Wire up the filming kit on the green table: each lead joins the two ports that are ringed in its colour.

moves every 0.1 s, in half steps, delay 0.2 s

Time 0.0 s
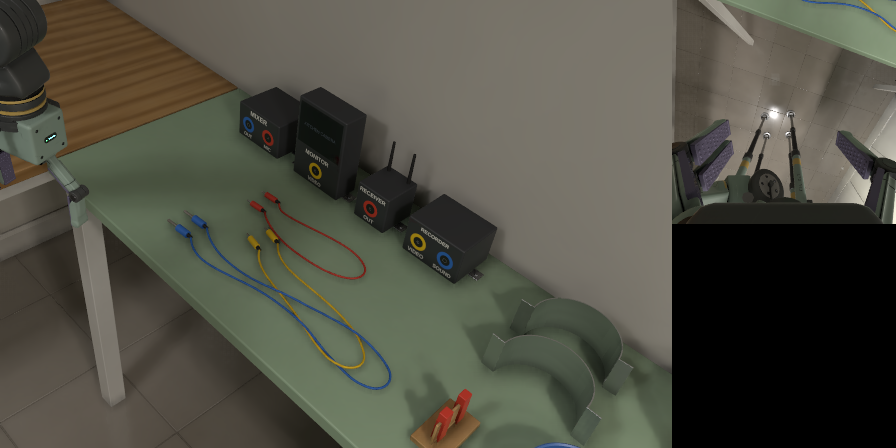C541 R417653424500600500589500455120e340636442

hold
B503500500
B512500500
B525499500
B538498500
B549498499
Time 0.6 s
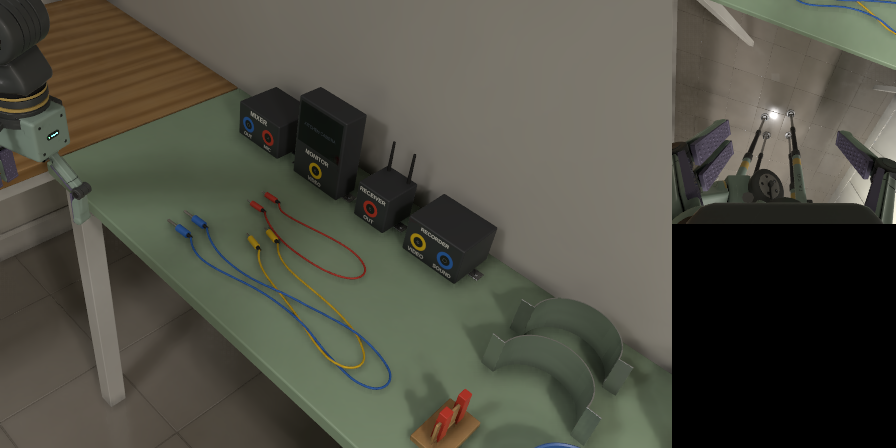C541 R418653425500600500589500455120e341636444

B558498499
B563498500
B567498500
B567498499
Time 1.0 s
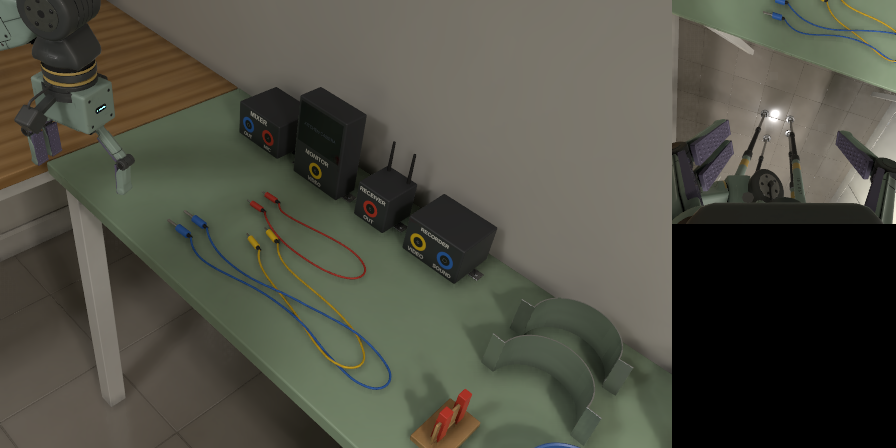C541 R429653445500600500589500455120e350636460

B565498499
B560498500
B554498500
B546498500
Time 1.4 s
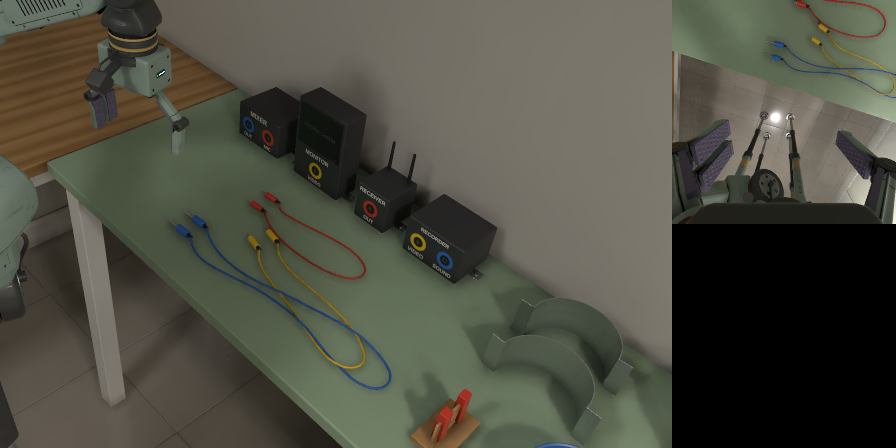C541 R443653469500600500589500454120e364636484

B536499500
B523500500
B510500500
hold
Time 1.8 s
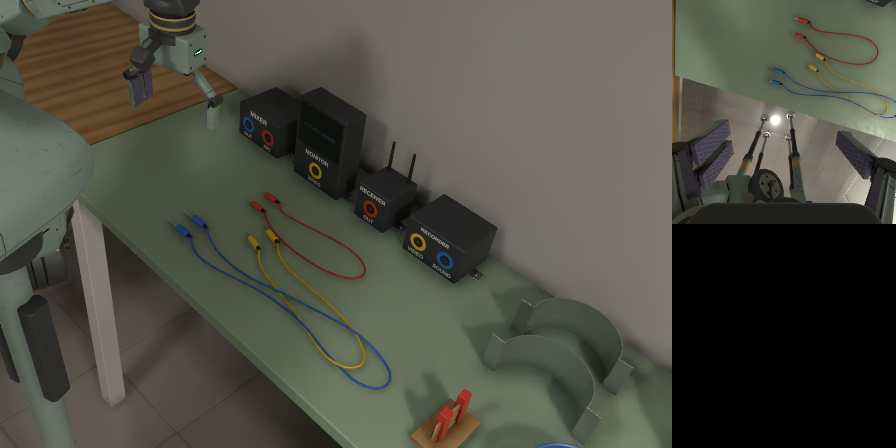C541 R451653485500600500589500455120e374636502

hold
hold
hold
hold
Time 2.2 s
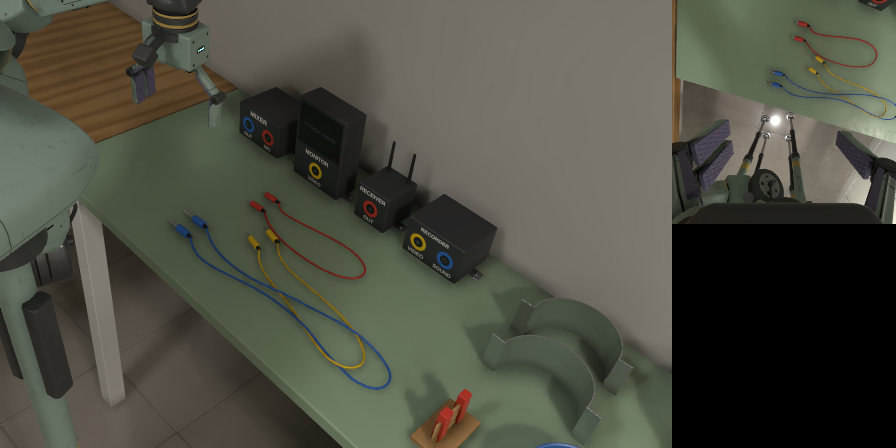C541 R452653486500600500589500454120e375636504

hold
R507508506500496500460
R513520514500492500460
R526540526500484500460
R538556536502474499460
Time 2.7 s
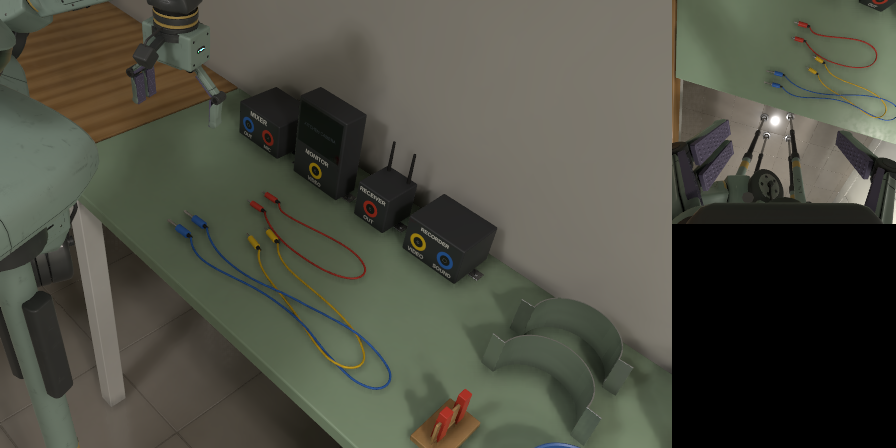C541 R452654486500600500590500455119e375636504

R546566544502462499460
R548570549504452499460
R550572552504446499460e524514517
R550572550504444499460e529518521
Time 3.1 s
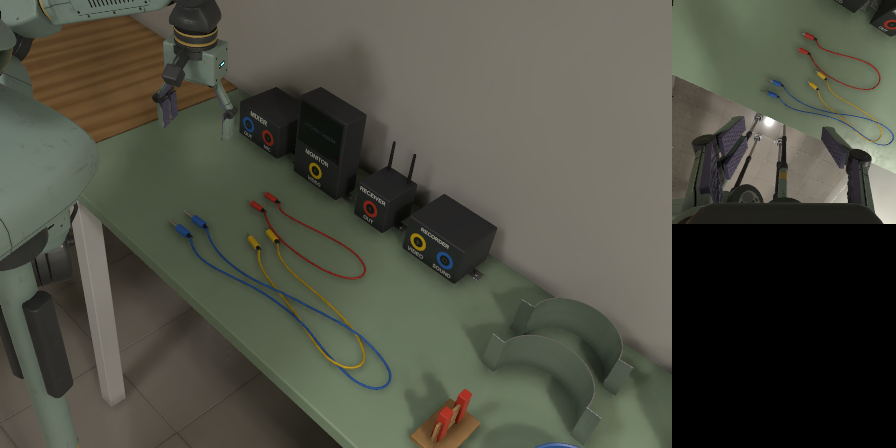C541 R459664493500600501596500472088e377637506

R549570547505446497460e534526526
R545566546504446499500e536528527
R545568546504444499500e537522523
R547570547504442499500e542526522
